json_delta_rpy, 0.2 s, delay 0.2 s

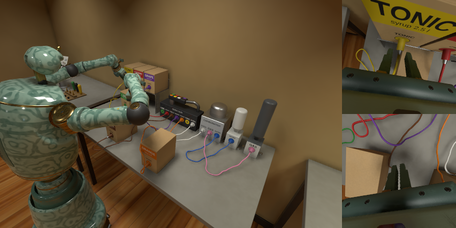R 489 -263 219, 27 10 -96, 41 -91 2, 6. L 739 161 239, 53 0 -85, -1 -100 -1, 28. Base. Camera -141 -947 732, 70 49 -51, 60 -80 4

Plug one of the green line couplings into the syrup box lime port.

{"right": {"grip": 0.07}, "left": {"position": {"x": -29.6, "y": 23.6, "z": 2.3}, "rotation": {"roll": -0.2, "pitch": 4.0, "yaw": 7.1}}}
